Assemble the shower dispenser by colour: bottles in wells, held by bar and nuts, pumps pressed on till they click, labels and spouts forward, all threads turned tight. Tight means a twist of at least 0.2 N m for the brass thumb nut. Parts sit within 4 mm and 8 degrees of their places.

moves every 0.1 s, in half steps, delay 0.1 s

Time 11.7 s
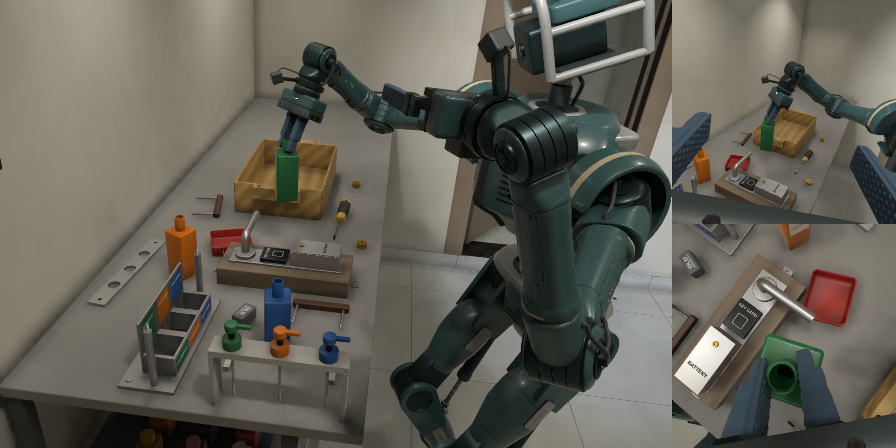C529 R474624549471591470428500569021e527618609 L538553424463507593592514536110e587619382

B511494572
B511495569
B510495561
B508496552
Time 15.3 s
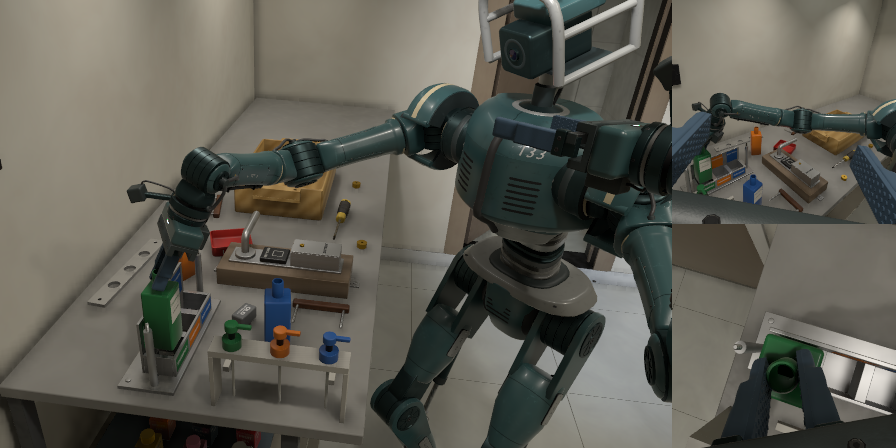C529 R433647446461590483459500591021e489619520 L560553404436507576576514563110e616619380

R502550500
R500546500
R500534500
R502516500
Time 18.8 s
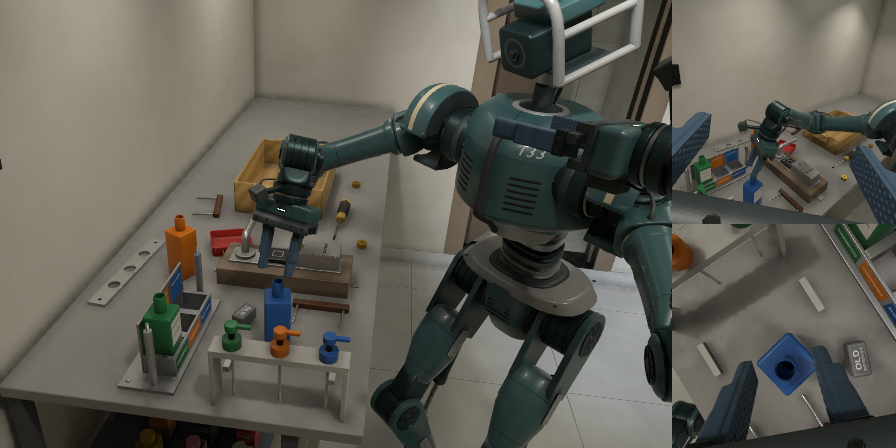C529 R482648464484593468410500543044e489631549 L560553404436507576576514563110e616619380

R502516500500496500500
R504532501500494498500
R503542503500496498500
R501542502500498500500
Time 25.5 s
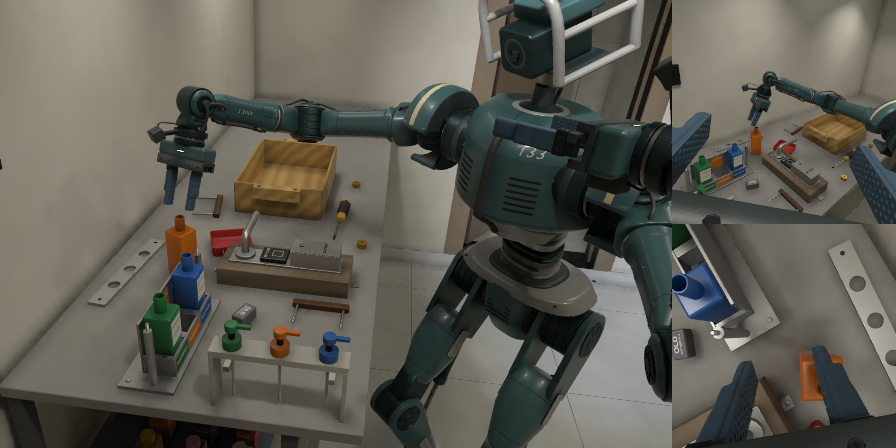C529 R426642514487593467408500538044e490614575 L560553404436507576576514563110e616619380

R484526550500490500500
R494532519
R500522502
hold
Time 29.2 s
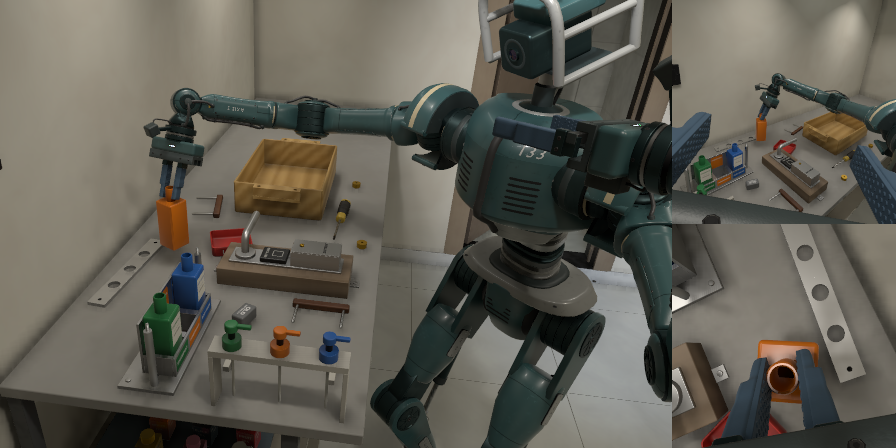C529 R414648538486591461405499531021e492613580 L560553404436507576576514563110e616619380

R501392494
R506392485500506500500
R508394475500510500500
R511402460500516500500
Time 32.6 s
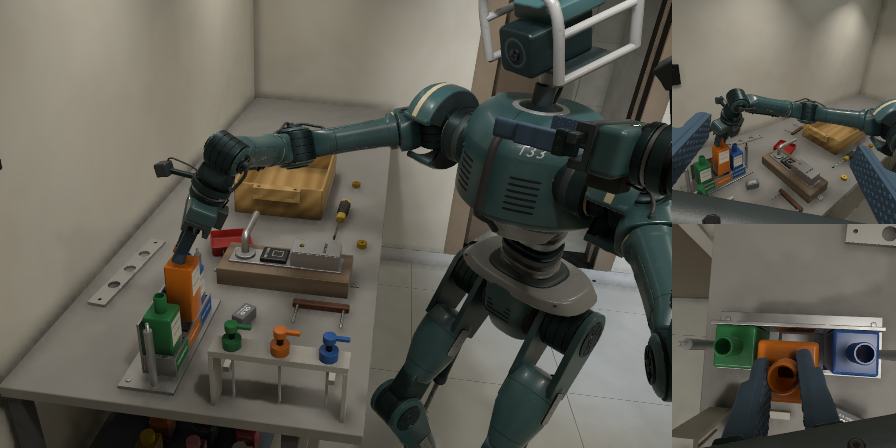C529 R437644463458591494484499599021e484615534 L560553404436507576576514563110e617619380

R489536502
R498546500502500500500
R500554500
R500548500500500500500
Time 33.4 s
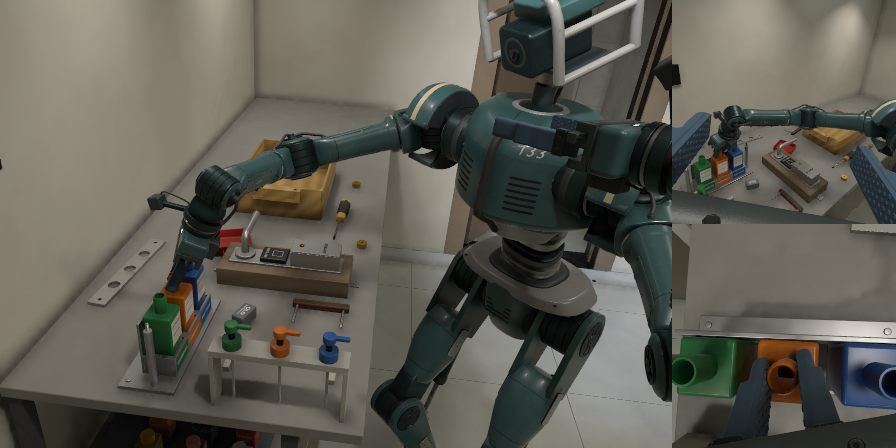C529 R434658463458591494485499599021e486620535 L560553404436507576576514563110e616619380

hold
R500504500500500500523
hold
hold
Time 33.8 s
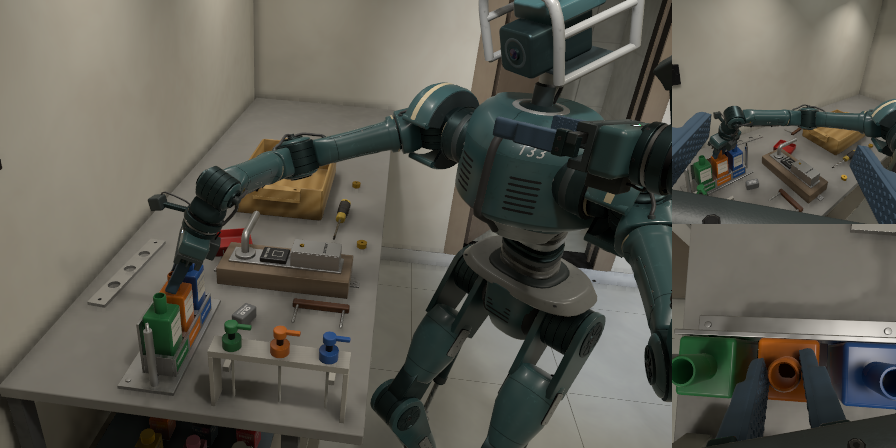C529 R434659463458591494484499599035e486620535 L560553404436507576576514563110e617619380

hold
hold
hold
R500490500
R500474500
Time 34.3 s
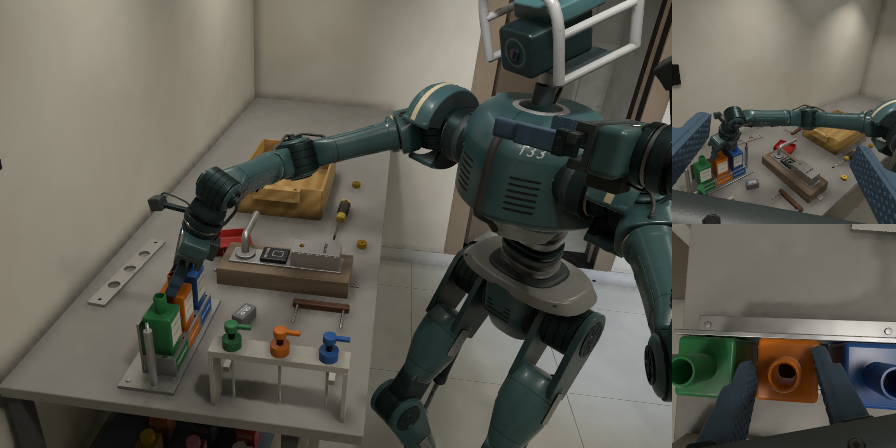C529 R434659463458591494484499599044e486620535 L560553404436507576576514563110e616619380

R500454500
R500438500
R500440500
R502452499
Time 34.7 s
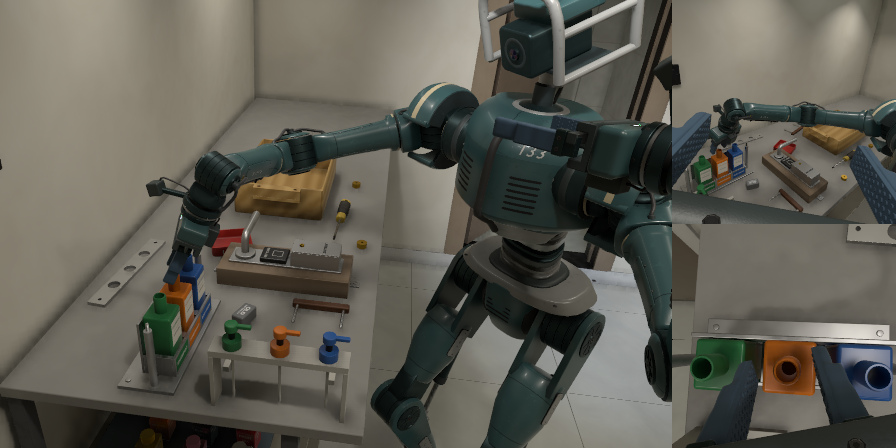C529 R434650463458591494485499599044e485617535 L560553404436507576576514563110e616619380

R502472499
hold
hold
hold
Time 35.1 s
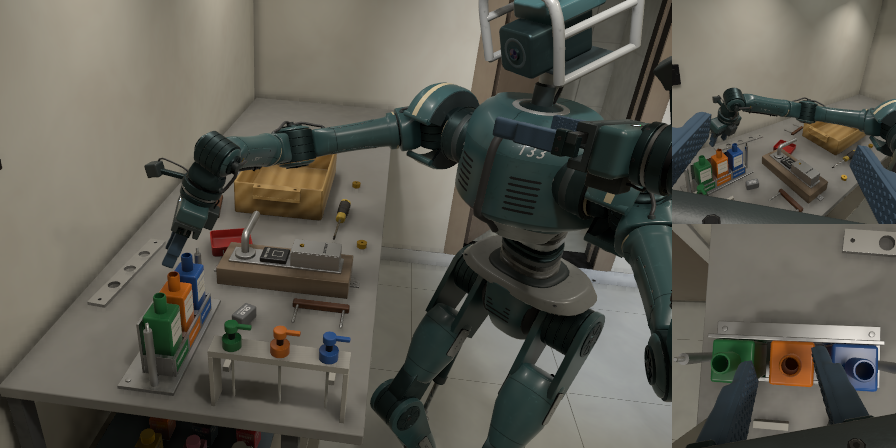C529 R435643463458590494484499599044e484613534 L560553404436507576576514563110e616619380

B500498504
B500492515
B501484530
R498500501 B502476544
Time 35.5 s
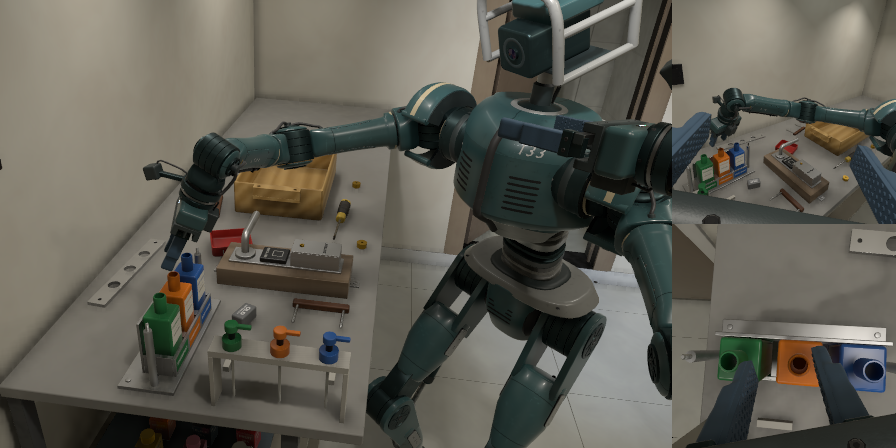C529 R435643458458590493480499598044e481613531 L562553405433507573574514566110e620619383

B503471553
B503470557
B502471555
B502475548
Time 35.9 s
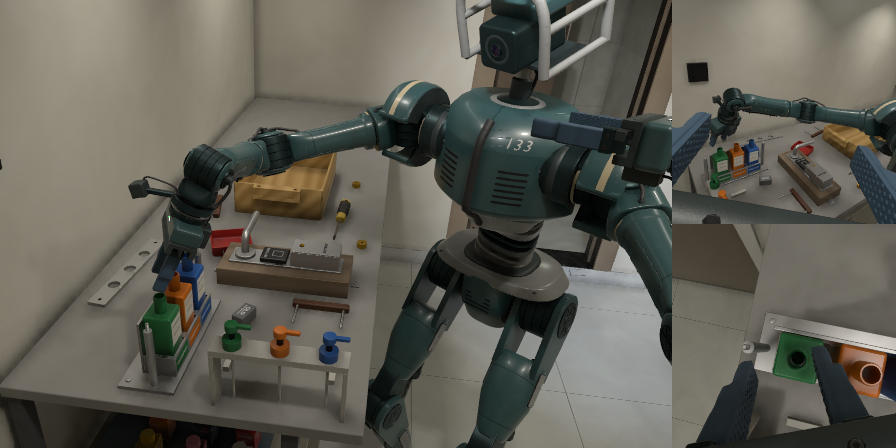C529 R435643442460591487466499594044e473613522 L569553408423507563563514576110e628619393

B502481536
B501488522
hold
hold
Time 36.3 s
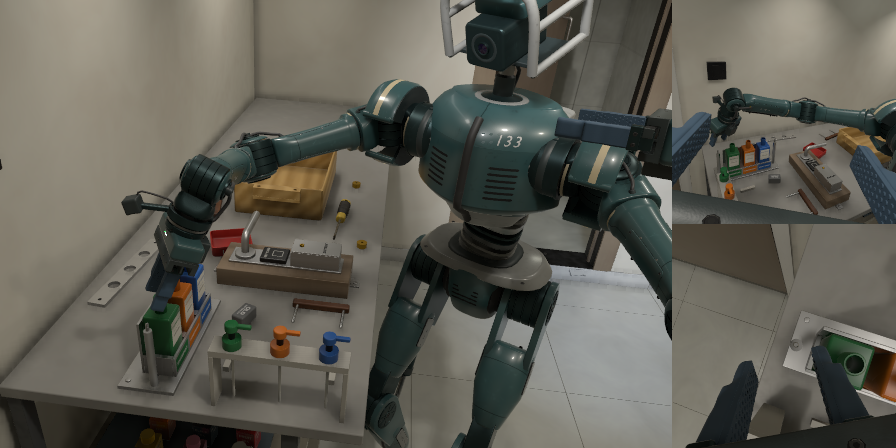C529 R437643431461591483457499590044e466613513 L574553410417507555556514582110e635619403

hold
hold
hold
hold
hold
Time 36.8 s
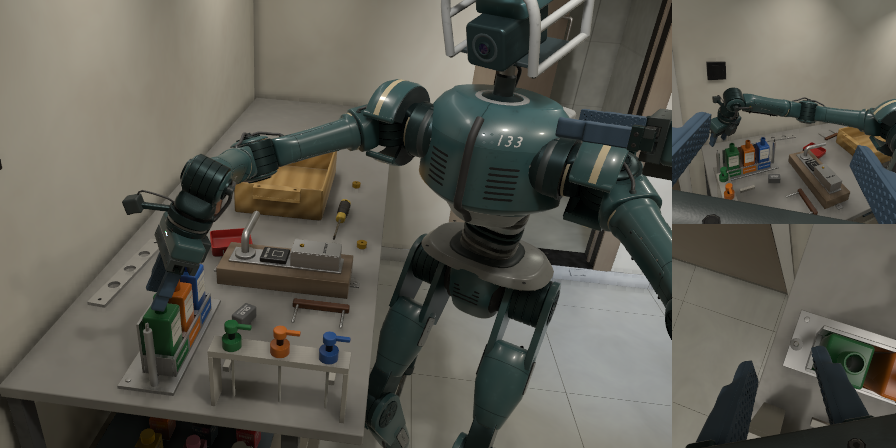C529 R437643432461591483458499591044e466613513 L574553410417507555556514582110e635619403

R489504520500494500522
R478508544500486500500
R463512570500480498500
R455516586500474498500
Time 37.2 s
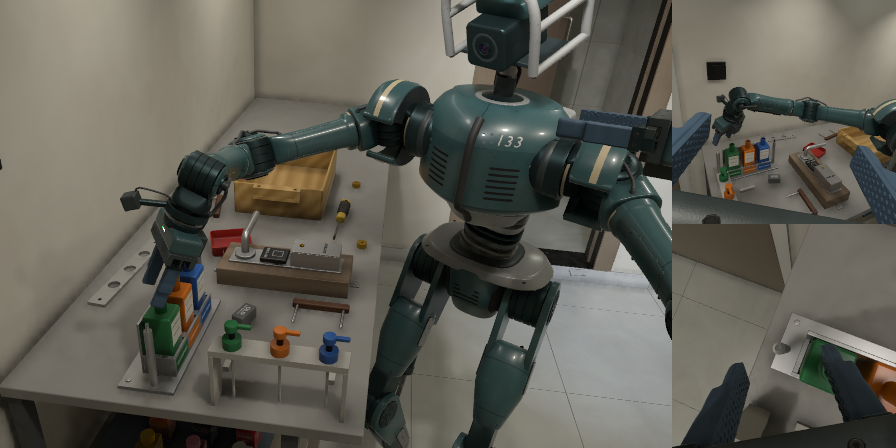C529 R434644438462591480451499587062e464614519 L574553410417507555556514582110e635619403

R451518595500472498500
R451518595503472497500
R451516595503470497500
R451518595500470498500
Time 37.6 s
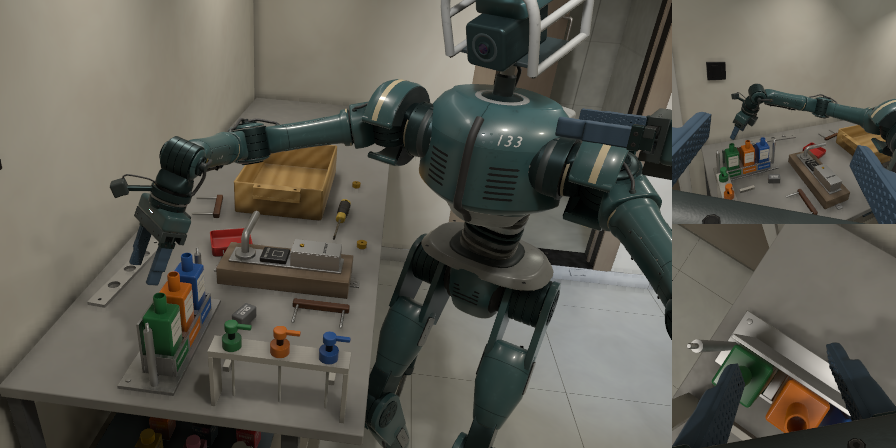C529 R424648458469591474434499575066e459615541 L574553410417507555556514582110e635619403

R451518595500472498500
R451518595502472499500
R451516597502472499500
R451516597502470499500
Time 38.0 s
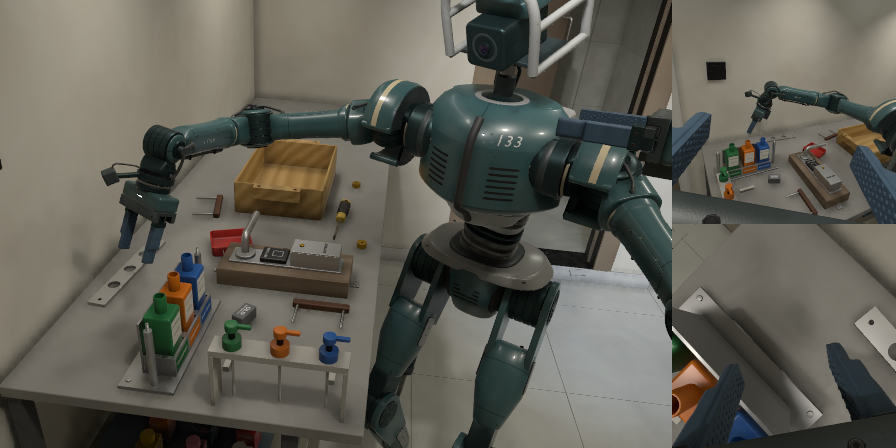C529 R412652482477592468418500557066e461612564 L574553410417507555556514582110e635619403

R450518599502470499500
R453518598502470499500
R453518596502472499500
R454520594502472499500
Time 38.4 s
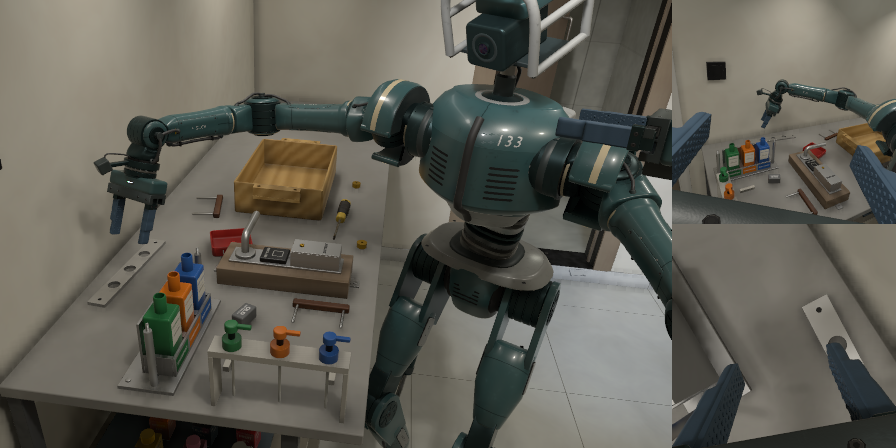C529 R402655500485593466409500540066e463610572 L574553410417507555556514582110e635619403

R457534589502474500500
R461552579504476501500
R472570557504482501500
R484580535502488500500
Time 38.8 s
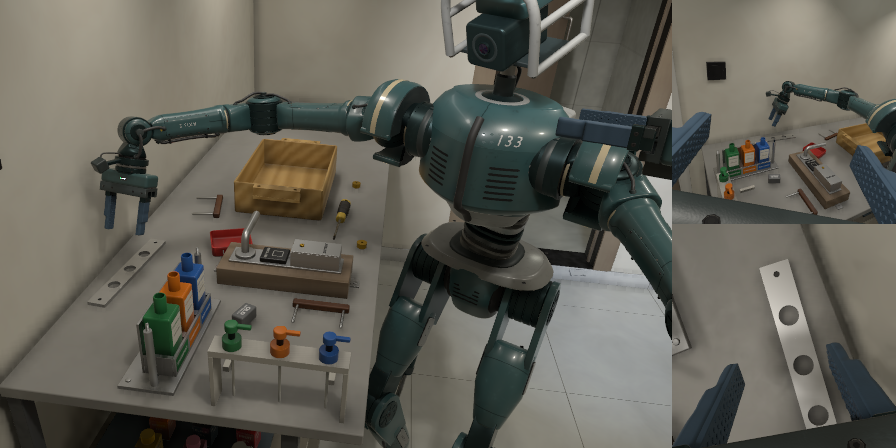C529 R393666519492593465402500522066e464611574 L574553410417507555556514582110e635619403

R492570517
R496550507
R500526502
R500508500
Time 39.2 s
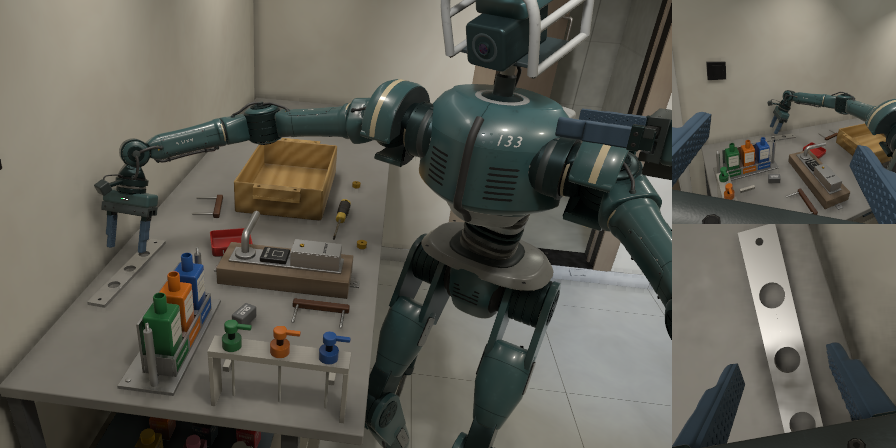C529 R392678522493593465402500520066e464615571 L574553410417507555556514582110e635619403

hold
R500500498
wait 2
R500526498500498498500
R500552498500496498500
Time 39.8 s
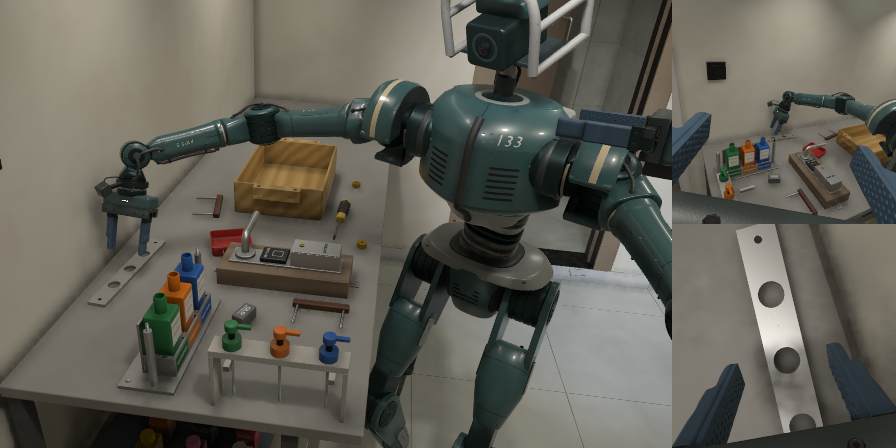C529 R392678522493593465402500520066e464616570 L574553410417507555556514582110e635619403

R500562498
R500552500500498500500
R502532500
hold
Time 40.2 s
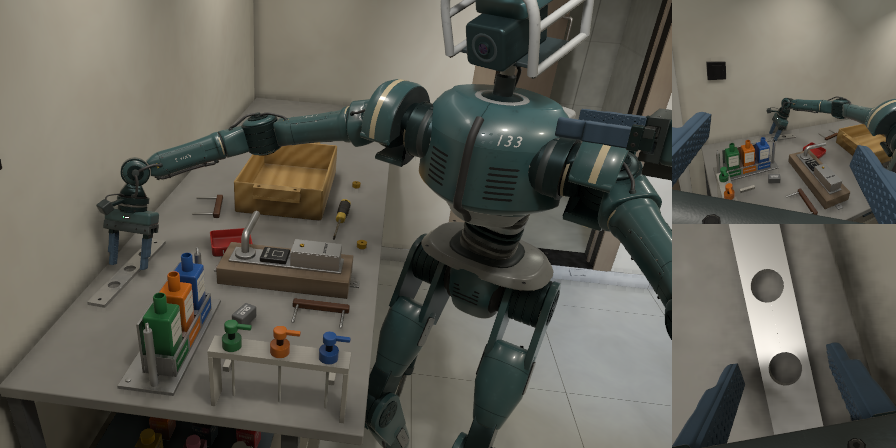C529 R392689521494593465402501518066e464620567 L574553410417507555556514582110e635619403

hold
hold
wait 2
R500500500500500500460
R500500500500500500460
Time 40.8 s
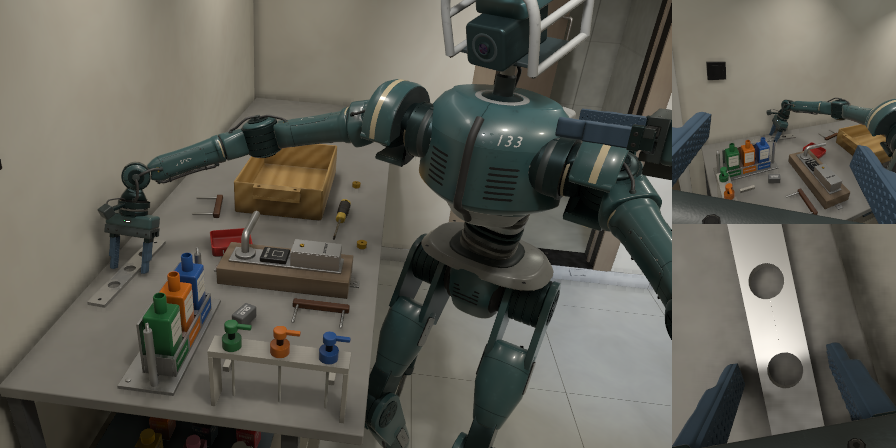C529 R392691521494593465402501518066e464621566 L574553410417507555556514582110e635619403

R500500500500500500460
R500500500500500500460
R500500500500500500460
R500500500500500500490
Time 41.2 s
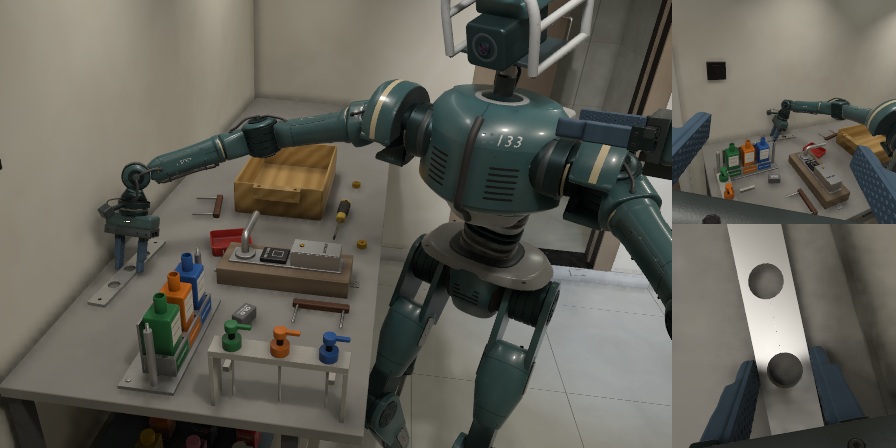C529 R392691521494593465402501518040e464621566 L574553410417507555556514582110e635619403

R500486500500500500490
R500464500500500500490
R501434496
R506410493
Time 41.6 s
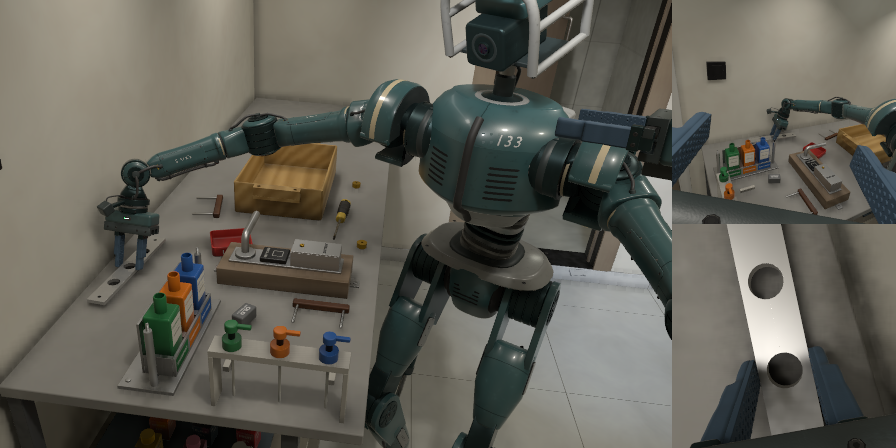C529 R392687521494593465402501518040e464619568 L574553410417507555556514582110e635619403

R514396483
R523394470
R535406455500498500500
R548422441498496500500
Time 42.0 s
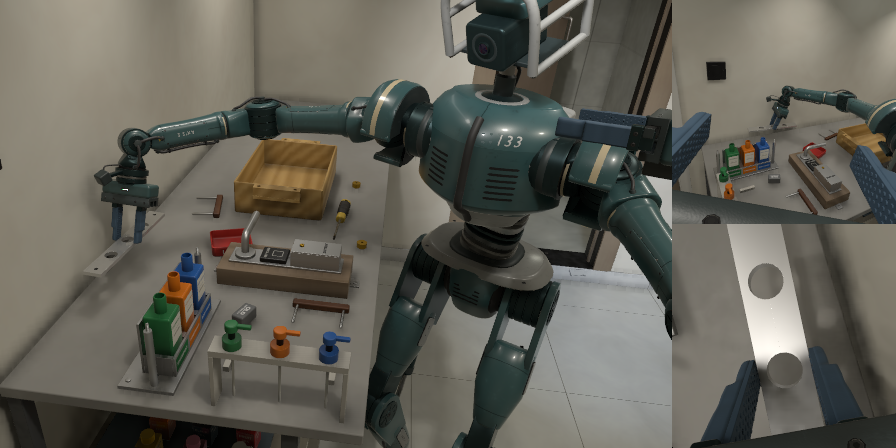C529 R395667518494594465402500518040e464611573 L574553410417507555556514582110e635619403

R557438429
R563452422500496500500
R566466419500496500500
R569474415
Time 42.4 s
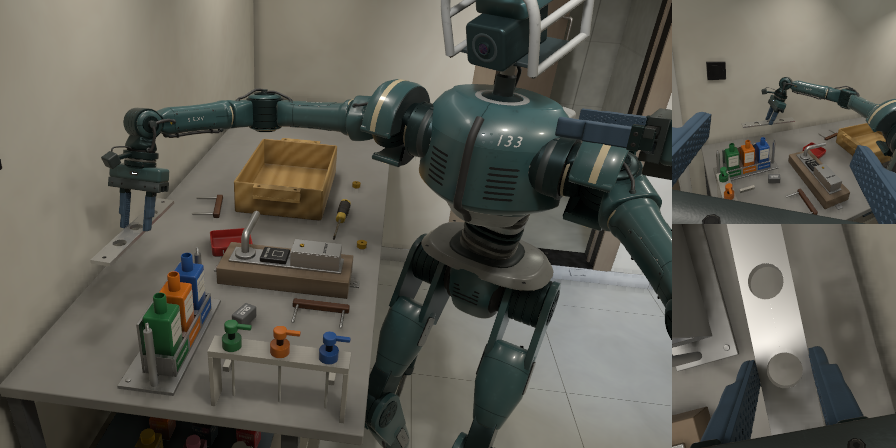C529 R409652501495594465401500515040e464608574 L574553410417507555556514582110e635619403

R569480415498496500500
R569480415
R569480415500496500500
R569480413500496500500e487510448
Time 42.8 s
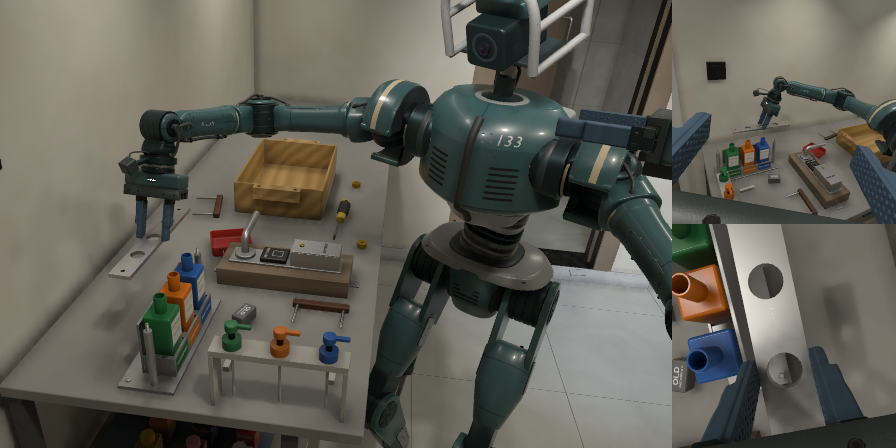C529 R424647483495593465401500513040e461611566 L574553410417507555556514582110e635619403

R569482413498496500500e488508444
R566484417498496500500
R554498436
R531518464
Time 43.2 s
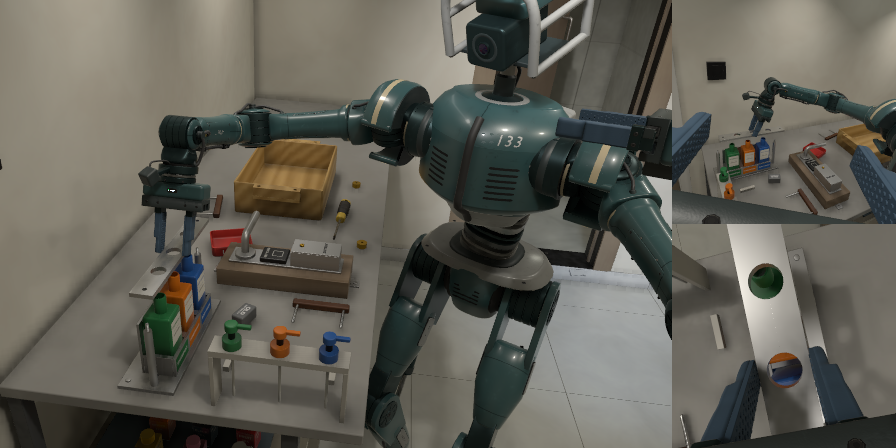C529 R438644465496593464401500510040e459613554 L574553410417507555556514582110e635619403

R511524486
R503514497
hold
hold
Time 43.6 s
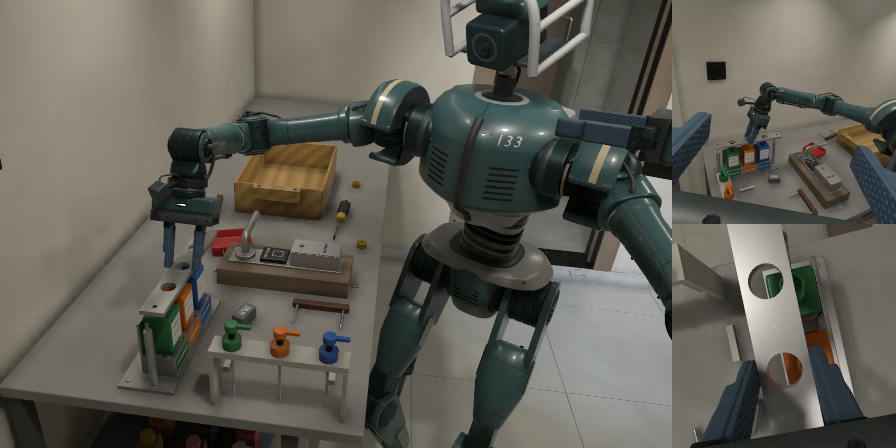C529 R441648462496593464401500510040e460615553 L574553410417507555556514582110e635619403

hold
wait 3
R498498501
hold
R500498500
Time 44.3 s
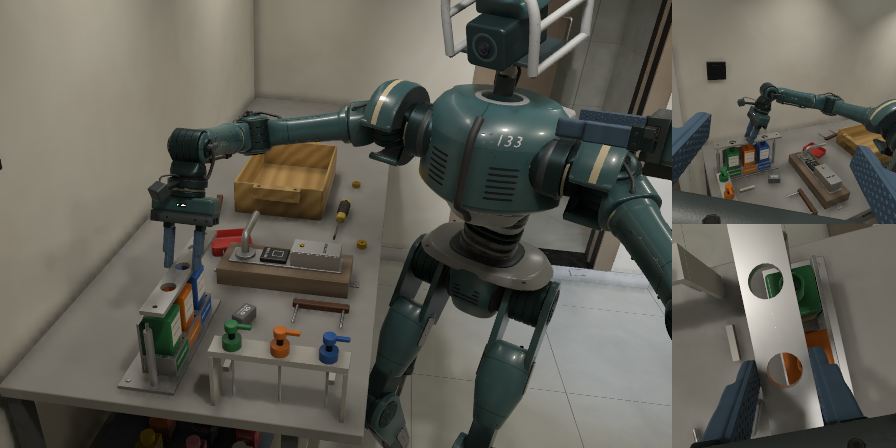C529 R440648462496593464400500510040e460615553 L574553410417507555556514582110e635619403

hold
R498500500
R485504503
R472512504502498499500
R479520503
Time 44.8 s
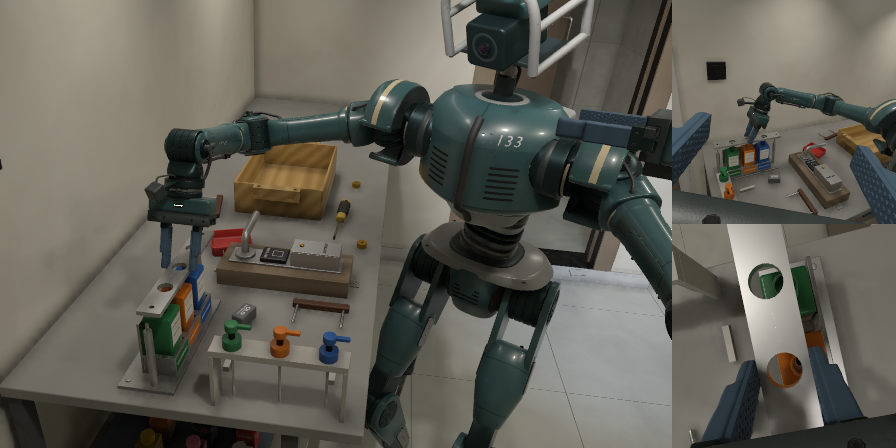C529 R438648462496593464400500510040e460615553 L574553410417507555556514582110e635619403

R491526502500500500500
R498530501
R500532502
R498534500
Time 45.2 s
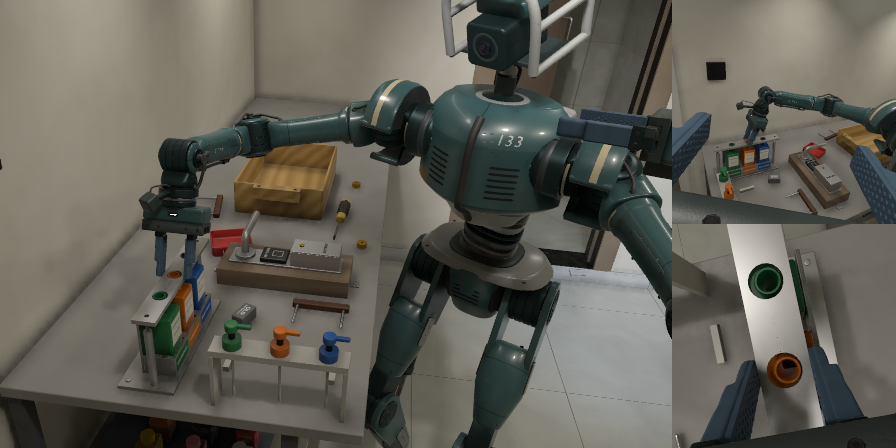C529 R436654463497594465400500509040e460616553 L574553410417507555556514582110e635619403

R500524502
R502512500
hold
R500500500
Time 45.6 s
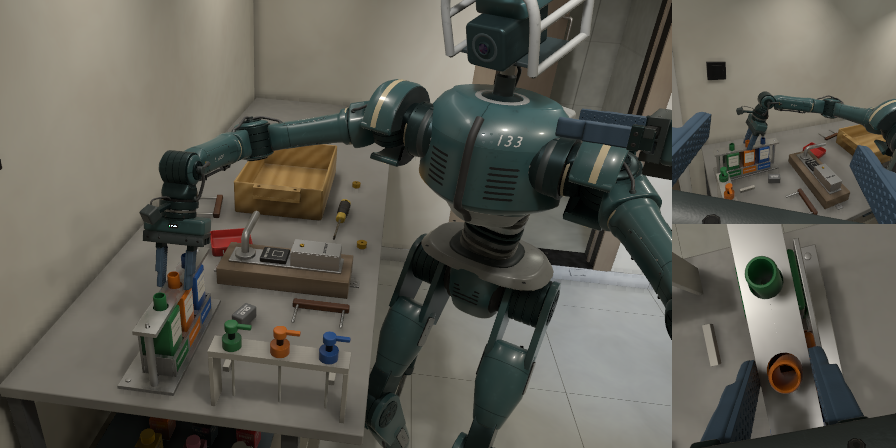C529 R436659463497594465400500509040e460618553 L574553410417507555556514582110e635619403

hold
R500500500500500500515
hold
hold
hold
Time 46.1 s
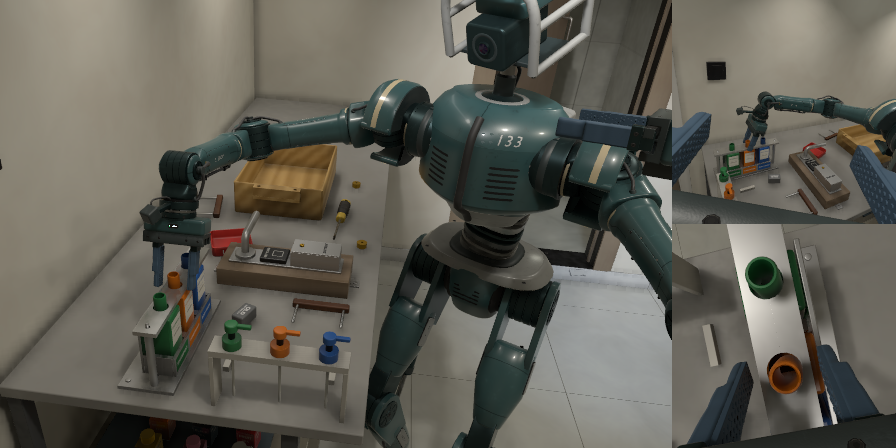C529 R436659463497594465400500509055e460618553 L574553410417507555556514582110e635619403

R500498500
R500484500
R500468500
R500450500
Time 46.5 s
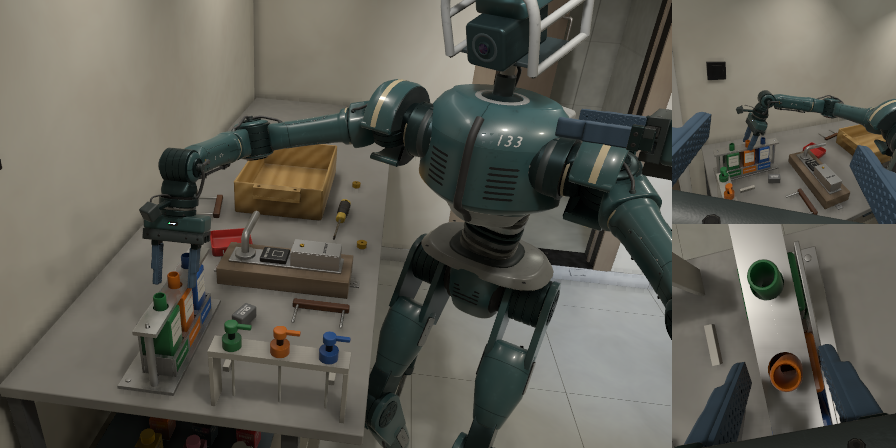C529 R436656463497594465400500509055e460618553 L574553410417507555556514582110e635619403

R500442500
R500450500
R500466500
R500482500
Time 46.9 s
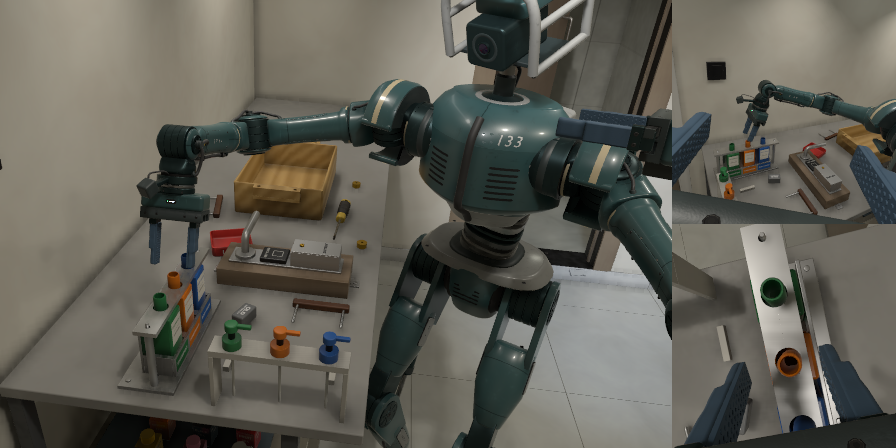C529 R436645463497594465400500509055e459614551 L574553410417507555556514582110e635619403

hold
hold
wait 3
B501502496
B502504489
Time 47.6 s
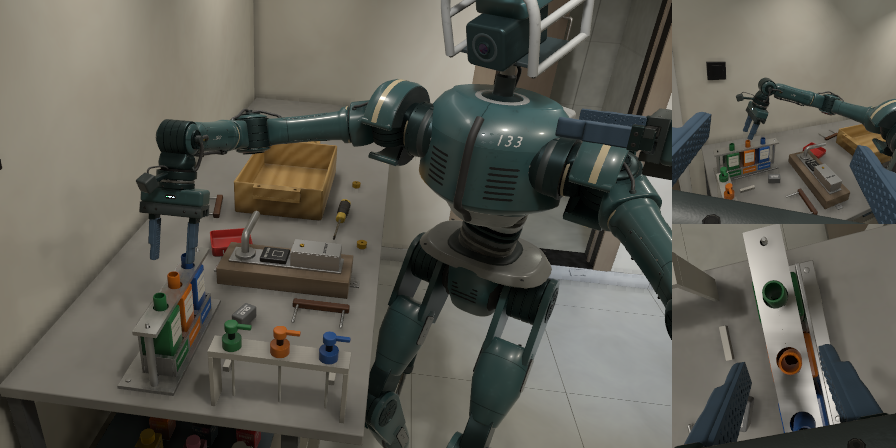C529 R436644463497594465400500510055e459614552 L574553410417507556556514582110e635619402

B503506480
B504509472
B505512465
B507514458
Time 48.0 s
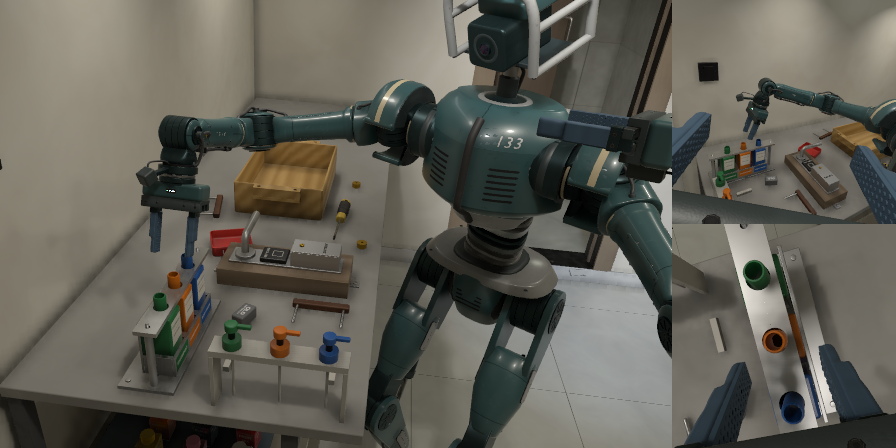C529 R434644470495594465401500516055e462614556 L568553408421508561561514578110e630619398

B508516451
B509518444
B510520439
B511522433
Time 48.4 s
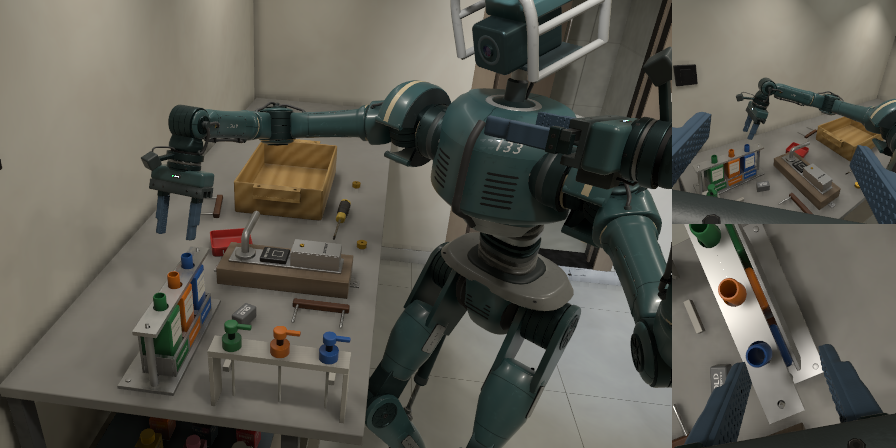C529 R432644487489594466405500531055e472614567 L555553406431507572573514567110e615619386

B512523428
B513524425
B513525422
B513526420
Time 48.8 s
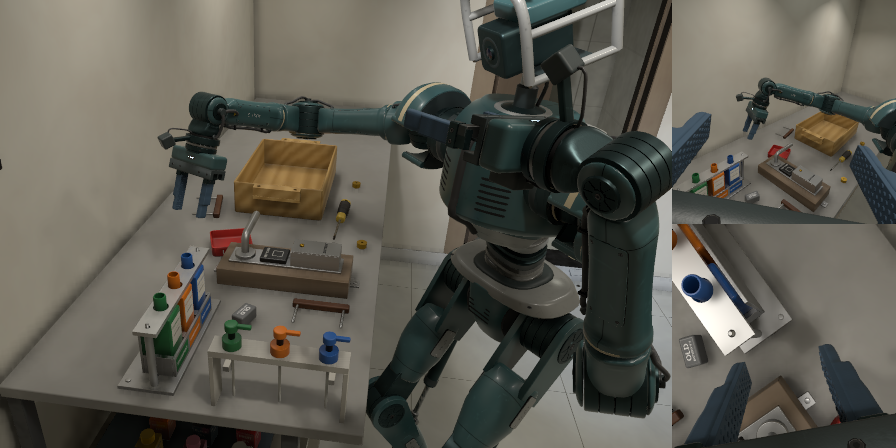C529 R433644512482594469414500551055e489614581 L535553405449507586586514550110e590619374

B514526418
B515527416
B514527417
B514527418
